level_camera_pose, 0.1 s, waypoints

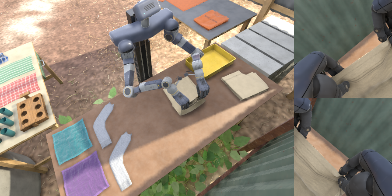R 194 1015 565, 22 97 -9, 68 -22 -70, 0, tips 16 50 120, 22 60 127, 3 55 125, -13 51 122, -27 53 109. L 314 1016 642, -1 97 -25, -32 24 92, 0, tips 17 -46 122, 21 -61 126, 4 -59 125, -13 -54 122, -28 -56 110. Base. Camera 1959, -8 84 54, 100 9 0
R548754391522597491568478430000t500500500i500500500m500500500r500500500l500500500 L578754410499597475468524592000t500500500i500500500m500500500r500500500l500500500 B500500500

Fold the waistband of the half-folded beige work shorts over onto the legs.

R548753392523597491568478430000t500507497i498485495m500497499l499501500 L578753411500597475467524591000t500491495i499512495m500504498 B398499499
